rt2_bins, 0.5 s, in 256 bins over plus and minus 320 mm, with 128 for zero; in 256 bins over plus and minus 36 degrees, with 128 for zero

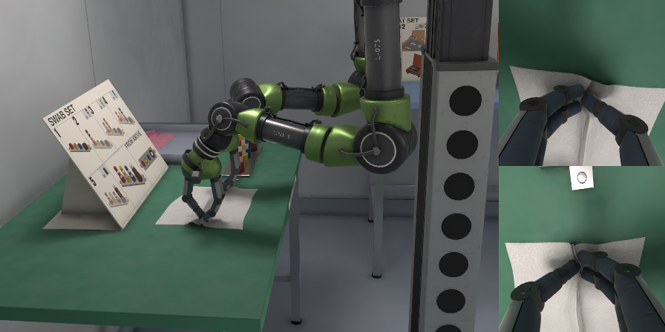R 423 -88 26, -1 0 -100, -100 5 1, 0, tips 0 -11 145, 12 3 147, -12 4 147. L 435 108 26, 0 0 -100, 100 -5 0, 0, tips 0 7 146, 12 -6 147, -12 -6 147. Base. Camera 144 1398 595, 13 -93 -33, -99 -13 -4

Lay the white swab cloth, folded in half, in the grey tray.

0 128 128 131 128 128 128 255 128 128 128 128 128 128 128 128 128 128 128 132 128 128 128 254 128 128 128 128 128 128 128 128 128 128 128 128
